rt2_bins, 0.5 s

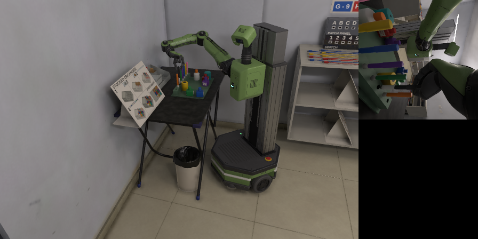R 385 -348 872, 36 69 -63, -78 59 20, 8, tips 15 35 124, 24 57 125, 6 59 125, -10 40 59. Base. Camera 1054 1443 1628, -29 -80 -53, -93 37 -6

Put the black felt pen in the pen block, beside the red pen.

0 128 127 131 128 128 126 255 128 128 128 128 127 127 128 128 128 128 129 126 128 128 128
